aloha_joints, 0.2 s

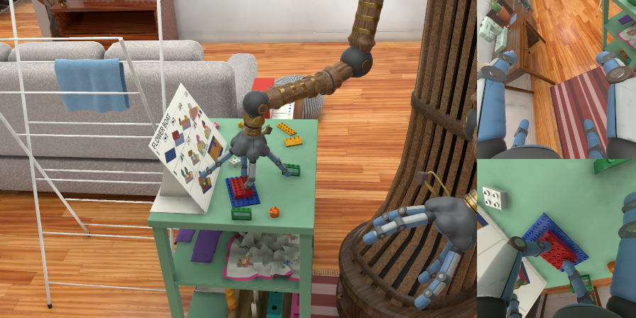R joints 0 6 -7 87 -3 -84 -67, 618 -212 813, 17 -4 -99, 28 96 0, 42, tips 0 -30 178, 145 0 158, 0 32 178, -146 0 158. L joints 20 3 28 109 43 -90 36, 590 492 1041, 71 -27 -65, -29 -95 8, 195, tips 0 110 179, 110 0 179, 0 -110 179, -110 0 179. Torso joints 566. Base. Camera 1195 1073 1869, -33 -75 -57, -90 44 -7
[0.344, 0.057, 0.490, 1.898, 0.757, -1.564, 0.630, 1.00, 0.000, 0.110, 0.179, 0.110, 0.000, 0.179, 0.000, -0.110, 0.179, -0.110, 0.000, 0.179, 0.002, 0.102, -0.116, 1.524, -0.060, -1.472, -1.169, 0.21, 0.000, -0.030, 0.178, 0.145, 0.000, 0.158, 0.000, 0.032, 0.178, -0.146, 0.000, 0.158, 0.566, 0.000, 0.000, 0.000]

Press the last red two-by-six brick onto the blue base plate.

[0.343, 0.057, 0.490, 1.897, 0.757, -1.564, 0.630, 1.00, 0.000, 0.110, 0.179, 0.110, 0.000, 0.179, 0.000, -0.110, 0.179, -0.110, 0.000, 0.179, 0.002, 0.103, -0.116, 1.503, -0.060, -1.452, -1.167, 0.18, 0.000, -0.026, 0.177, 0.140, 0.000, 0.162, 0.000, 0.026, 0.176, -0.143, 0.000, 0.160, 0.566, 0.000, 0.000, 0.000]
